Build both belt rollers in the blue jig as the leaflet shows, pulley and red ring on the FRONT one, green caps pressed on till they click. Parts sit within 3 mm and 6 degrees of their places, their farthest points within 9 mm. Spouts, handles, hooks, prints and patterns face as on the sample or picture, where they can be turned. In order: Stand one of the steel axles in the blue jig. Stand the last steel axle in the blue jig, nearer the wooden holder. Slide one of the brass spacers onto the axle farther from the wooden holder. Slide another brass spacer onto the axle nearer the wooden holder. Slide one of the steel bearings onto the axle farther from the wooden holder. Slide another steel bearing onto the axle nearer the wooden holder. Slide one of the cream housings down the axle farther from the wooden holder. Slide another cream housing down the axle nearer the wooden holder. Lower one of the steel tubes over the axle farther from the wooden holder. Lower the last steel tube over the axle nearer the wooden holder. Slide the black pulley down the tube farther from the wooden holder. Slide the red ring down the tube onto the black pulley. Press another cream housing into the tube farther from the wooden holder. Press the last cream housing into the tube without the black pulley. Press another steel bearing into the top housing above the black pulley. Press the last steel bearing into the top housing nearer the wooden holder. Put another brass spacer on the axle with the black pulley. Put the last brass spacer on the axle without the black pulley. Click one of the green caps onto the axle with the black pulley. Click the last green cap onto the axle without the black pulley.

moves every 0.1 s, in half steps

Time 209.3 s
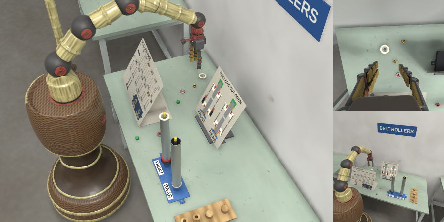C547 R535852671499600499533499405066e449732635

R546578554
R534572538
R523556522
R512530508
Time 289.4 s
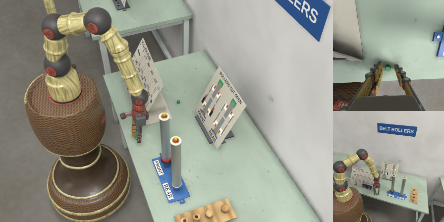C547 R451881561487599495533500406039e424715577

R498504499500500500500
R498504499499500502464
R499504496
hold
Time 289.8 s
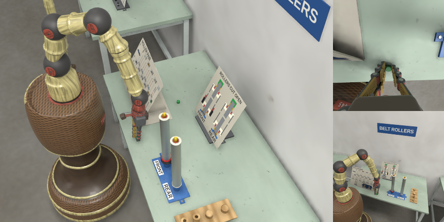C547 R451881562487599496533501406018e424715576

hold
hold
hold
hold
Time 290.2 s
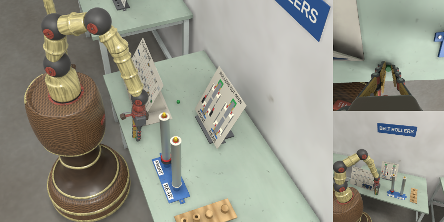C547 R451881562487599496533501406017e424715576

R497490497
R499474497
R499446497
R501422496
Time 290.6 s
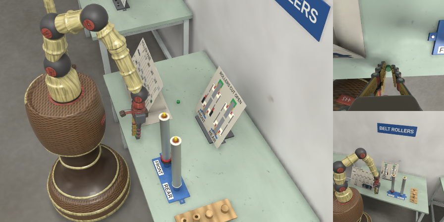C547 R451874561487599495533499406017e421711578

R507404492
R512396489
R517394484
R521394479
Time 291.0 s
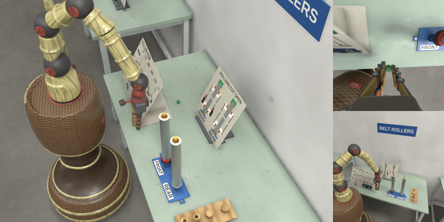C547 R454853558488599495533499406017e408699581

R524396478
R524396478
R524396476
R524394476500500500500
